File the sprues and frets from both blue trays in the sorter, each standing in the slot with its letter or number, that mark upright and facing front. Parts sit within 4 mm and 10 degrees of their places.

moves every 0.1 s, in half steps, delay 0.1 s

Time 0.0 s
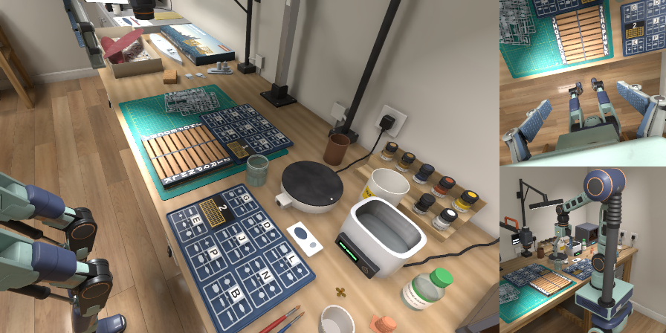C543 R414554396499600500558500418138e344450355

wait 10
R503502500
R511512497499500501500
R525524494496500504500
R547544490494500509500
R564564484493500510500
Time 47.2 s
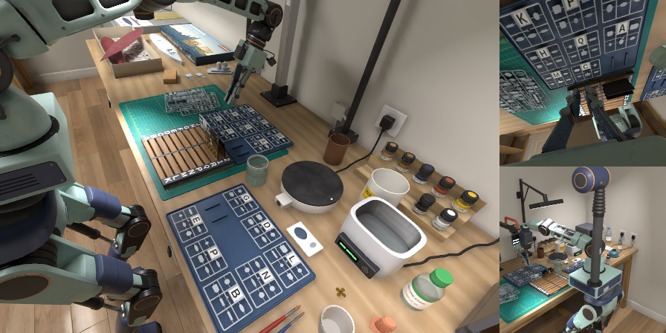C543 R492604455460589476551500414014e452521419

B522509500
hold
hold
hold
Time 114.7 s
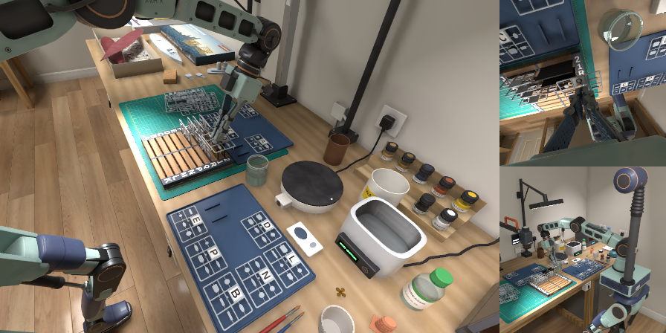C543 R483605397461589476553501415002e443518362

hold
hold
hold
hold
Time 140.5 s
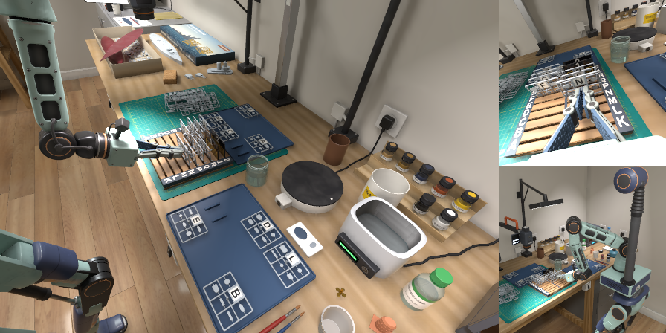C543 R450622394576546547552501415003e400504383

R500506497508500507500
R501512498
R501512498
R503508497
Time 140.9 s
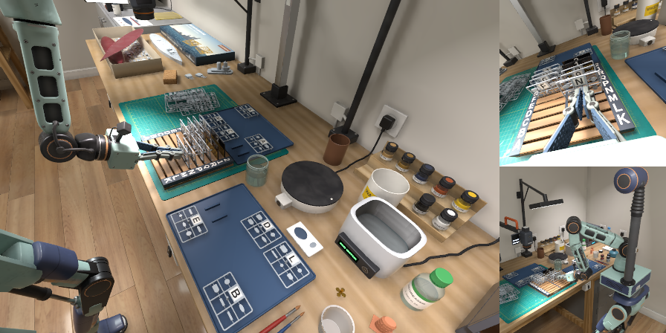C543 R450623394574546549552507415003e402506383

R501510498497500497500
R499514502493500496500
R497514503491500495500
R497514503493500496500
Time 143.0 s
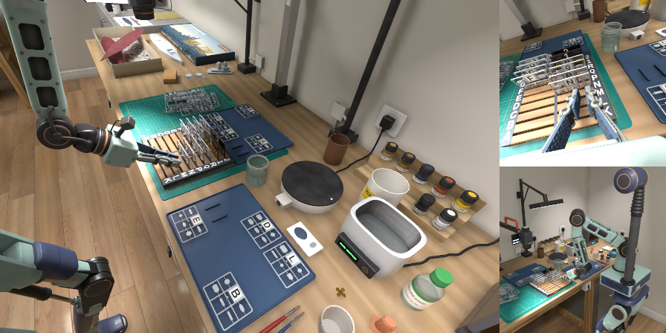C543 R451623386565567536550498413014e406487371

R523492459478504531500
R523492459480504533500
R523492459480502533500
R523492459480502533500
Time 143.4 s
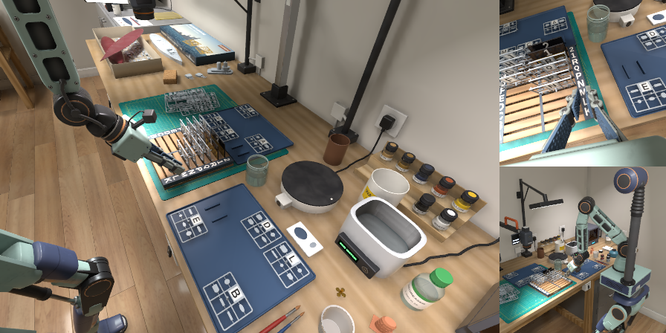C543 R455621377548585523548496413014e411473355

R523494459482502532500
R521496460482500532500
R521496457481500534500
R521494457482500532500
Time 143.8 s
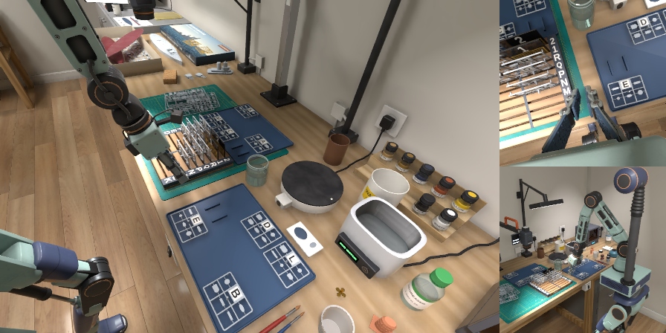C543 R460620369529595512549496413014e414470348

R523496459482502532500
R523498459482500532500
R521496460482500532500
R521496457482500532500
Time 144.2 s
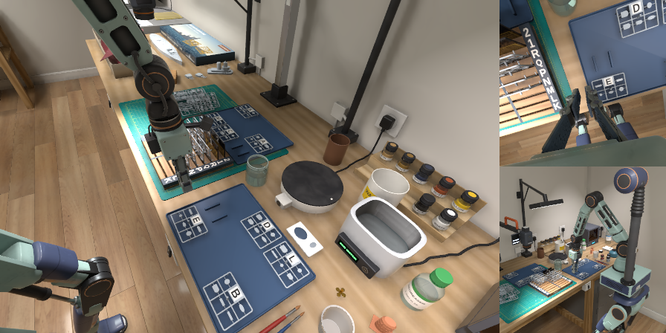C543 R465619359502600497550497413014e424473344

R524498457484500534500
R523500459484500534500
R521498460482500532500
R518500468483500528500
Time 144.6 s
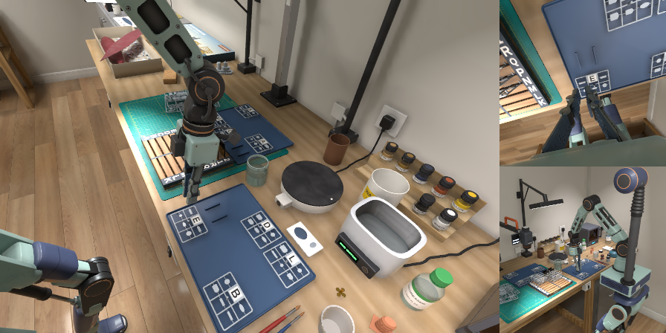C543 R471618350476596485550499414014e436483345

R513502476487500524500
R507508485491500516500
R504516493496500507500
R500518497
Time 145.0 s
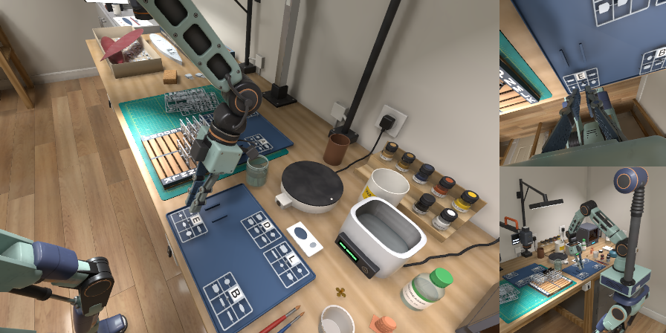C543 R473619346462589477550500414014e443492346

R500510500500500500500
hold
hold
hold
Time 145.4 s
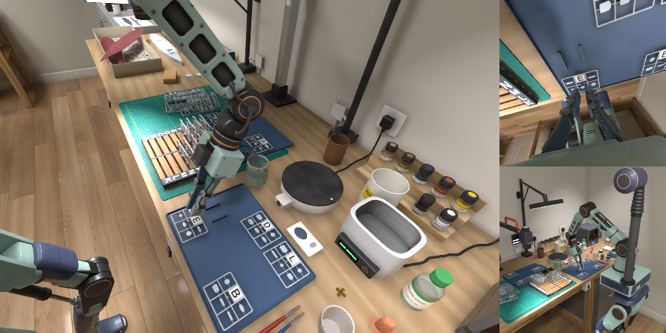C543 R473621345461589477550500414014e443493346

R491508495
R482518490499500502500
R479526487500500503500
R482532487
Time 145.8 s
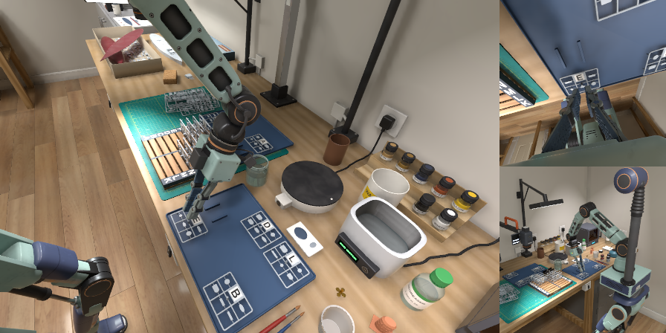C543 R471623344461589477550500414014e443493346

R489530491
R496522499
R499512502
R500504500
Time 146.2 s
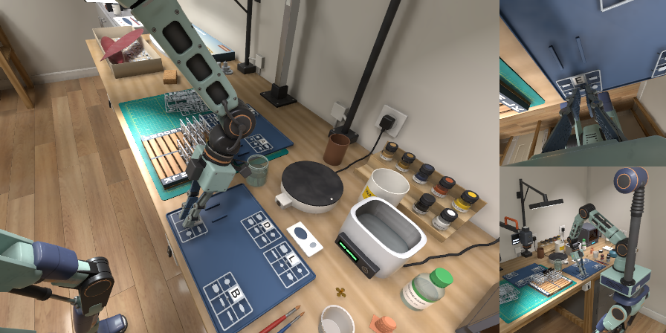C543 R469629343460589477550501414014e445496347

hold
R500500500500500500486
hold
hold
hold
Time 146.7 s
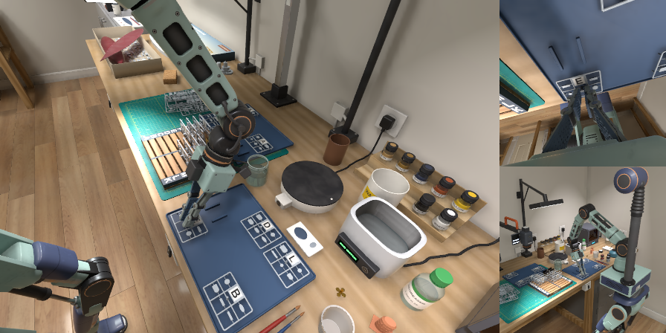C543 R469629343460589477550500414005e445496347

hold
hold
hold
hold
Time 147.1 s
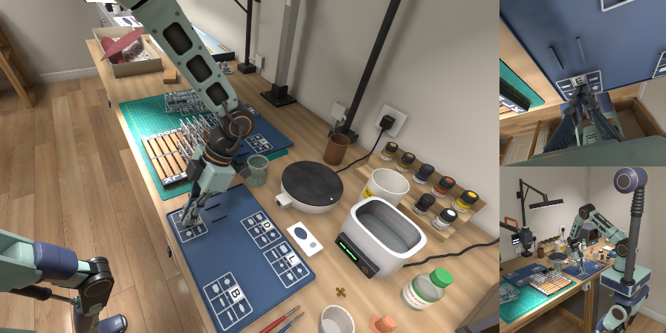C543 R469629343460589477550500414003e445496347

R500484500
R500466500
R496454507504500495500
R491450519506500490500
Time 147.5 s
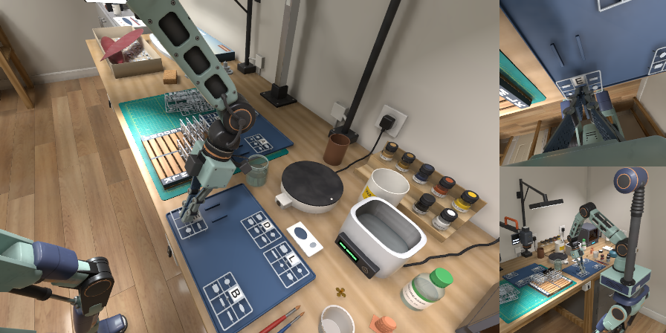C543 R469623343461590478550501414003e442491345

R485456535513500482500
R482466548517500478500
R477466560519500472500
R473462567522500469500
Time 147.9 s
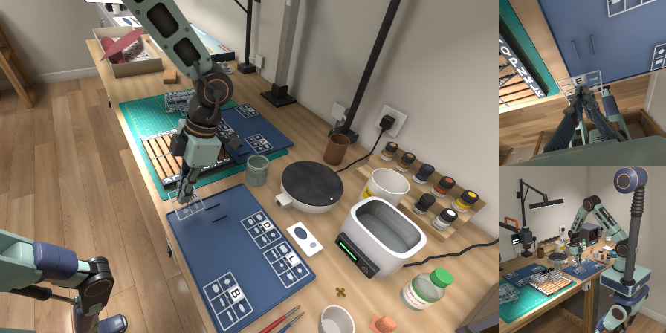C543 R465614353478597489551502414003e430476342

R474460570523502470500
R474462570525502471500
R474464570523500470500
R472466571523500470500
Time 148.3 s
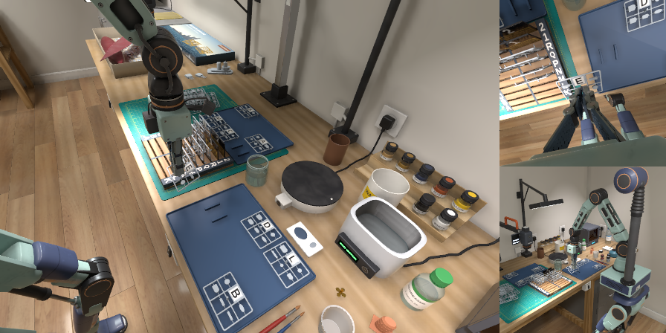C543 R460607366498600505551505414003e418467338

R471470576525500469500
R473476577526500470500
R473484577525498471500
R472490581523498470500
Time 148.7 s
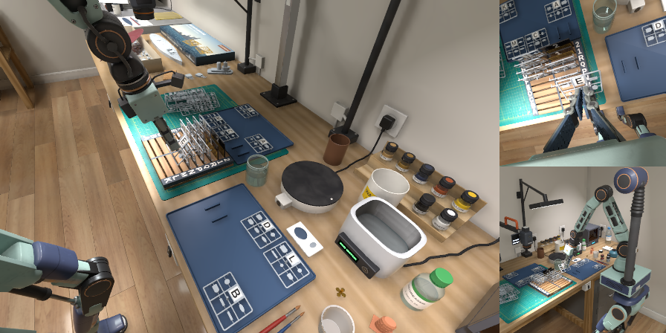C543 R454601383521595523552508415003e405460335

R469494587525500469500
R469498587525500469500
R469504587523500467500
R470506586520500467500
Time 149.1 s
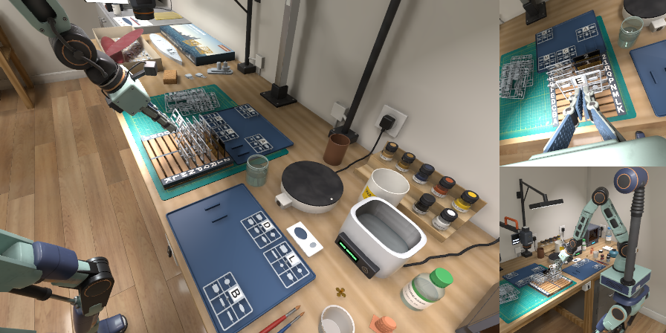C543 R447601404545580540555510417003e394464349

R473514577519502466500
R478526565516502466500
R483546547513504466500
R488562529510506467500
